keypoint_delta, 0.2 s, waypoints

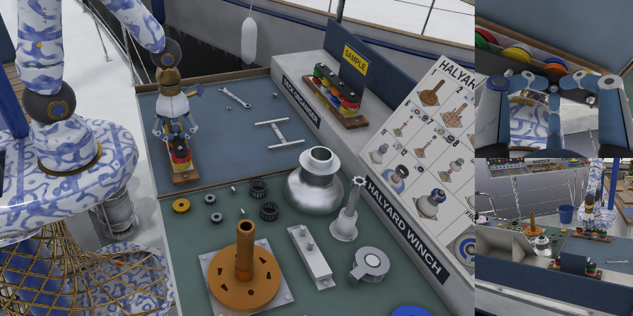R -167 644 826, 0 100 0, 16 0 -99, 19, tips 0 -17 132, 16 8 132, -15 9 132. Base. Camera 1577, 1 66 75, 100 -1 0

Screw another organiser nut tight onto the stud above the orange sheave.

R500500500499500504501500495t500500500i499501501m499500500
